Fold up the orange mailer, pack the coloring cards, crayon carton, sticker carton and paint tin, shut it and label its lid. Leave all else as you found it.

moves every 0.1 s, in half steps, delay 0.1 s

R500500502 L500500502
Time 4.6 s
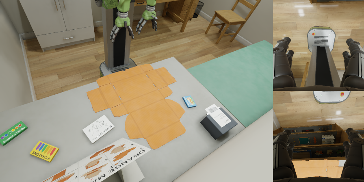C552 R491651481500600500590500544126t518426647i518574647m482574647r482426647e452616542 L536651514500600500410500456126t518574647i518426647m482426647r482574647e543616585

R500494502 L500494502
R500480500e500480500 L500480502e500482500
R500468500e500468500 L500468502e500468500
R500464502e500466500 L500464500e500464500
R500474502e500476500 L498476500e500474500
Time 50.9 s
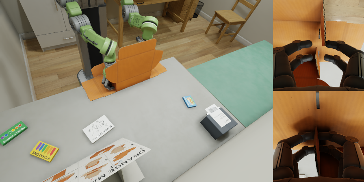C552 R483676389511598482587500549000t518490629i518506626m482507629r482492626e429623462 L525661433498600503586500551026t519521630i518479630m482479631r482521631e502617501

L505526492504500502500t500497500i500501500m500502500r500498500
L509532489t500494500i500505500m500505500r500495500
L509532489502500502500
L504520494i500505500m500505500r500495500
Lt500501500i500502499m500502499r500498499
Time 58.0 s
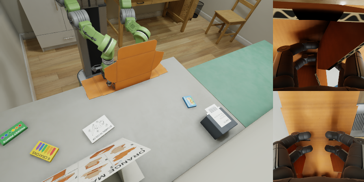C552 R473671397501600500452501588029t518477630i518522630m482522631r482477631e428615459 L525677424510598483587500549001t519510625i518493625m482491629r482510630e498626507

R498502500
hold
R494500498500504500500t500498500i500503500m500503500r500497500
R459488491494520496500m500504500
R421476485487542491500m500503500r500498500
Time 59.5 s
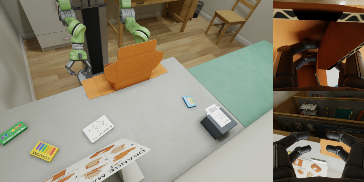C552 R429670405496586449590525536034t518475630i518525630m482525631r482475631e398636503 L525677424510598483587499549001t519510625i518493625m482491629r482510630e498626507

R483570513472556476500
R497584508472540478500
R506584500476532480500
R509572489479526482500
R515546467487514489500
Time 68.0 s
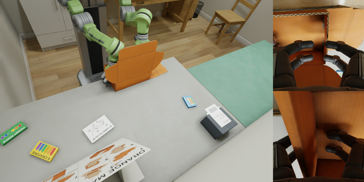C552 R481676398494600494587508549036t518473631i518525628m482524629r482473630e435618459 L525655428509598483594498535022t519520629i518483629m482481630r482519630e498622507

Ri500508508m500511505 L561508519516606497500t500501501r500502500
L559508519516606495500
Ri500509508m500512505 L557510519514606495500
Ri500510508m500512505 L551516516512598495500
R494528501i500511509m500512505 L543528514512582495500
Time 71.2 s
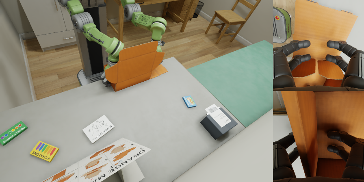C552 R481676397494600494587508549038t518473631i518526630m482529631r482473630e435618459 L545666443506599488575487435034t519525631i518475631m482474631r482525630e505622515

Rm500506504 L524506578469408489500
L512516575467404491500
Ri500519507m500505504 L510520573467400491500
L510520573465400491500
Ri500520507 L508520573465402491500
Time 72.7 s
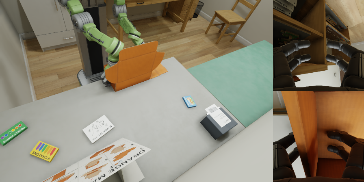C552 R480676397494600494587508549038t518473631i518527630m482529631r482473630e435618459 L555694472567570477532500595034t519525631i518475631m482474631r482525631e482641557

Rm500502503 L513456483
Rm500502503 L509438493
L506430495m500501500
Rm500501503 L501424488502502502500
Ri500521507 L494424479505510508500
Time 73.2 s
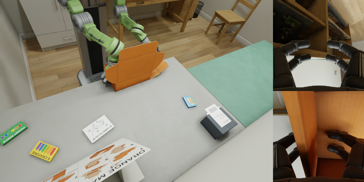C552 R481676397494600494587508549038t518473631i518527630m482528631r482473630e435618459 L558677469567571477533500594034t519525631i518475631m482475631r482525631e484640553

L493430469510522519500
Ri500522507 L493436461516534527500
L496444457519544534500m500499500
Rm500500503 L496452455523548536500
L496456453527550534500
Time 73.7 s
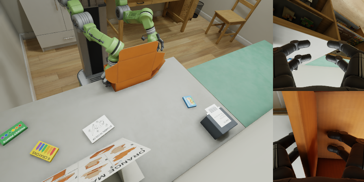C552 R481676397494600494587508549038t518473631i518527630m482528631r482473630e435618459 L555661460538588471562499578034t519525631i518475631m482475631r482525631e493635538

L496456448530550531500
L499458440532550529500
L501466444528540522500
L501480468517522511500
Rm500500502 L499494490506506504500
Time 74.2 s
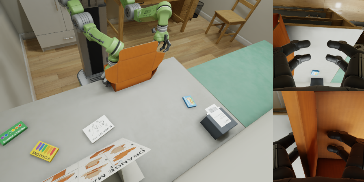C552 R481676397494600494587508549039t518473631i518527630m482527631r482473630e435618459 L554651448509598485587499549034t519525631i518475631m482475631r482525631e508620516

Ri500522507
hold
Li500499500
hold
Ri500521507 L498502498
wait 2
L491498459
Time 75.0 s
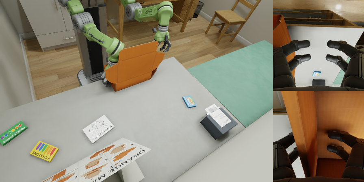C552 R481676397494600494587508549039t518473631i518528630m482527631r482473630e435618459 L554651448509598485587500549034t519525631i518475631m482475631r482525631e508620516

Ri500520507 L480496424500502500500
L462494431
L446492453
L443494467
L448498472
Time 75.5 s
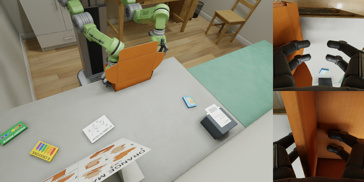C552 R481676397494600494587508549039t518473631i518528630m482527630r482473630e435618459 L543650433509598485588500548034t519525631i518475631m482475631r482525631e506617506

L456506474
Ri500519508 L462512477
L469520481
L475528486
L483532489498500498500i500496501
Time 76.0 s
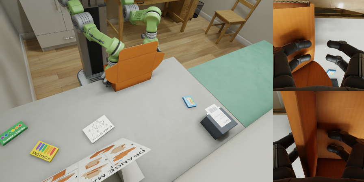C552 R481676397494600494587508549039t518473631i518528630m482527630r482473630e435618459 L534653429509598485588500548032t519525631i518477630m482475631r482525631e503618505

L487536491496500498500
Ri500518508m500501502 L492538495494500498500i500495502
L494544498492500495500
L494552498491498493500i500493505
Rm500501502 L492560497491498493500i500492507
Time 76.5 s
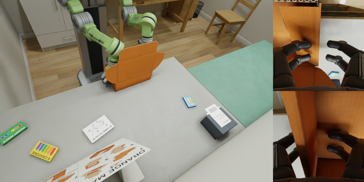C552 R481676397494600494587508549040t518473631i518528630m482527631r482473630e435618459 L531661426511597478587500549033t519525631i518476627m482475631r482525631e500624508

L492562495489500493500i500493507
Ri500517508 L495548494487502491500t500497500i500498502m500503500r500497500
L498530496489500491500t500491500i500497500m500509500r500492500
L502516498491500493500t500488500i500498500m500503500r500488500
Ri500516508 L506508500490500495500t500501499i500501500m500502499r500499499
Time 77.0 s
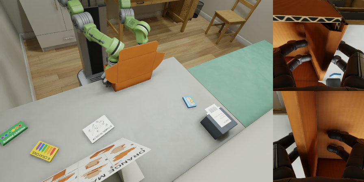C552 R481676397494600494587508549039t518473631i518528630m482527630r482473630e435618459 L529672425518594469587499548035t519518631i518467633m482478631r482519631e496630515

L504504500492500495500t500499497i500512497m500509495r500494496
L504504500492500495500t500495494i500521492m500519489r500488491
L506502500492500495500t500490494i500522490m500521488r500484490
L508500503492500495500t500493496i500515493m500516491
Ri500516508 L508498503490500495500i500512495
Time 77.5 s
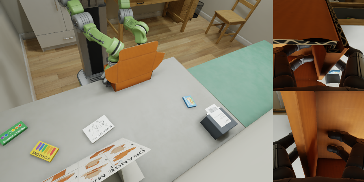C552 R481676397494600495587508549039t518473631i518528630m482527630r482473630e435618459 L530673425521590463588500548017t519515626i518482628m482485627r482514627e495633520

L506498500490500495500t500496499i500506498m500511494r500489493
L502498500491500493500i500503500
Ri500516508 L502500496483500491500t500499501i500501501m500509495
L504504494477500486500
L504506494479500488500r500492495
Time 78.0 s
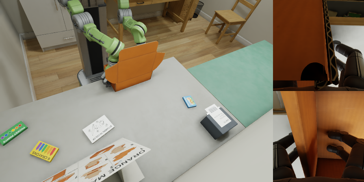C552 R481676397494600494587508549039t518473631i518528630m482527630r482473630e435618459 L532673424528583451588499548011t519512626i518485628m482487627r482512626e492636527

Ri500515508 L502506496485500493500i500501500r500493496
Rm500502502 L502510498490500495500t500500499m500508496
Li500499500m500507496r500494496
Lt500501500m500506497r500495497
hold
Lt500491499i500510494m500515495r500486495
L500516500492500495500t500490498m500516494
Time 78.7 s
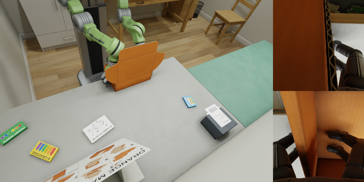C552 R481676397494600494587508549039t518473631i518527630m482527630r482473630e435618459 L532672424529579447588500548013t519513626i518484628m482487627r482512626e492637529

Ri500514509 L500518500r500486494
L500520498494500496500t499493497i500507496m500515493r500487494
Lt499495497i500503498m500512493r500489494
Rm500503502 Lt500496498i500501499m500510495r500491495
Lt500497499i500499501m500509496r500492497
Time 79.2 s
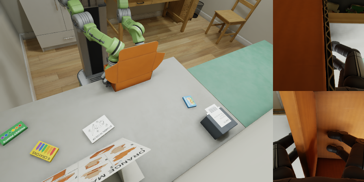C552 R481676397494600494587508548039t518473631i518527630m482527631r482473630e435618459 L532672424530578446588500548009t518511628i518486628m482488628r482511628e491637530

Ri500515508 Lt500498499i500498501m500508497r500494497
L500524498i500498501m500507497
L500526498t500499500i500498501m500506497r500495498
Li500499500m500505498r500496499
Rm500503502
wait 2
Rm500504502 L500518500500500498500t500495498i500506497m500511495r500490495
L500512500504500502500t500491495i500512493m500517491r500484491
L500510500t500490494m500517489r500484490
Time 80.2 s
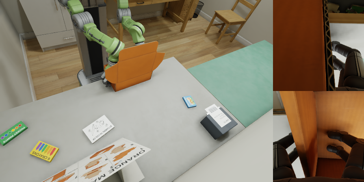C552 R481676397494600494587508548039t518473631i518527630m482527631r482473630e435618459 L532672424529580447588499548008t518510628i518487627m482488628r482511628e492637529

Lt500489494i500511495m500519489r500482490
Lt500489494m500520489
R494530505
Lm500520488r500482489
hold
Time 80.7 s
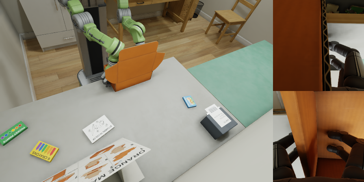C552 R481676397494600494587508548039t518473631i518527630m482527631r482473630e435618459 L532672424529579447588500548005t518509628i518488627m482489629r482510629e491637529

L498510498502498500500
hold
hold
L498514498496500500500
L498516496494500498500
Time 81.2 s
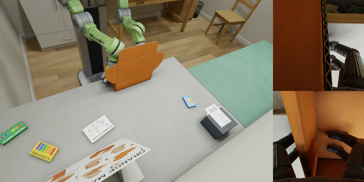C552 R481676397494600494587508549039t518473631i518527630m482527631r482473630e435618459 L532672424530579447588499548005t518509628i518488627m482489629r482510629e491637529

L498518496494498498500i500510495m500521486r500482488
L498522496
L500522496496500498500
Li500511494m500520487
hold
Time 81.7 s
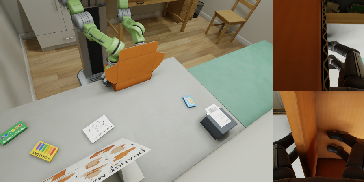C552 R481676397494600494587508548039t518473631i518527630m482527631r482473630e435618459 L532672424530578445588500548005t518509628i518488627m482489630r482509629e491637530

L498522496496498498500
hold
Rm500505501
L500520496t500492496i500509496m500516491r500486492
L500510496t500497499i500503499m500506498r500495498
L502500494t500501500i500499500m500500501r500500501
Rm500503502 L502500494t500502500m500499500r500501500
L502498494498498498500t500502500i500498500m500498500r500502500
